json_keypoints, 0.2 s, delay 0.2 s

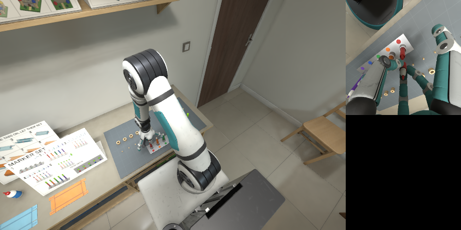R 444 61 151, 0 0 -100, 100 0 0, 9, tips 0 -13 145, 89 -29 145, 7 10 144, -7 10 145, -89 -29 145. Base. Camera 5 147 1000, 50 -33 -80, -55 -84 0
{"arm": {"points": [444.1, 61.0, 271.2, 429.1, 61.1, 151.3, 458.2, 61.1, 151.2], "thumb": [0.0, -12.6, 144.8], "index": [88.9, -28.9, 144.6], "middle": [7.1, 10.0, 144.0], "ring": [-7.3, 10.5, 145.0], "little": [-89.2, -29.1, 144.9]}, "base": [0.0, 0.0, 0.000]}

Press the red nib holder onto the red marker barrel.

{"arm": {"points": [442.6, 59.5, 249.8, 432.2, 59.7, 129.8, 452.2, 59.7, 129.8], "thumb": [0.0, 9.1, 129.8], "index": [88.9, -29.0, 144.5], "middle": [-3.8, -5.1, 132.0], "ring": [3.8, -5.4, 132.0], "little": [-89.3, -29.0, 144.9]}, "base": [-0.2, 0.1, 0.000]}
